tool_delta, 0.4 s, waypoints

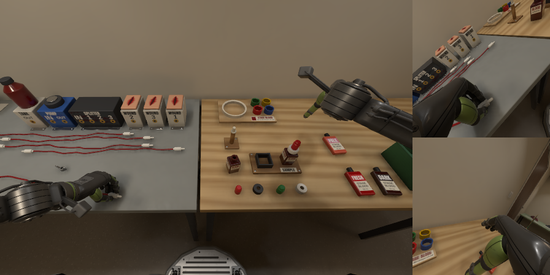R 367 350 439, 9 88 46, 74 -36 56, 96, tips 15 -12 123, 21 106 124, 4 106 125, -13 107 122, -28 104 102. L -312 555 217, 8 100 -3, -26 -1 -97, 9, tips 14 -37 124, 19 -61 125, 3 -60 125, -12 -56 122, -27 -58 109. Base. Head 0 50. Camera 574, 0 77 64, 100 0 0

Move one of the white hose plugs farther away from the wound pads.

R500500500t500500500i500500500m500500500r500500500l500500500 L500500502500500500491t502476489i501516494m501509496r500499500l500500500 B500500500
